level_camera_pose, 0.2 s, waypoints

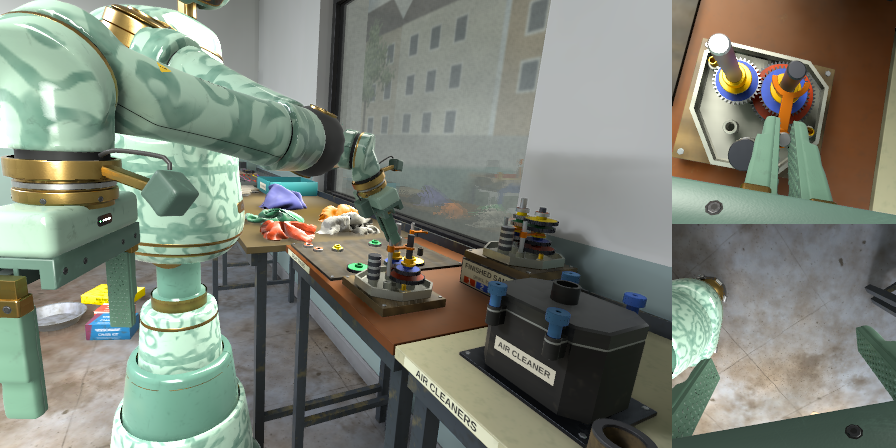R -193 172 270, 0 100 0, 4 0 -100, 110. L 136 194 791, 45 87 21, 42 0 -91, 9. Base. Camera 338, 1 21 98, 100 -6 0
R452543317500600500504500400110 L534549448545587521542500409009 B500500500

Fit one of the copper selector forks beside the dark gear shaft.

L534550448545587521542500409000
